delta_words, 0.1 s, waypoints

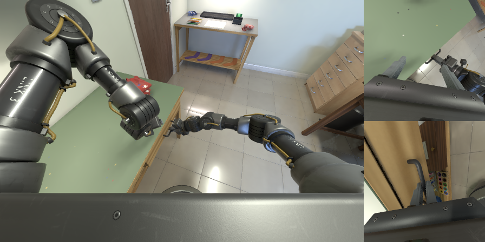R -70 688 423, -70 67 25, 63 74 -23, 10. L -148 506 331, 0 84 54, 94 -18 28, 90. Base. Head 0 54. Camera 1382, 0 81 58, 100 0 0

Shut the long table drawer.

R left 5 down 1 away 2 tipaway 0 close 9 L right 1 B500500500 E505497
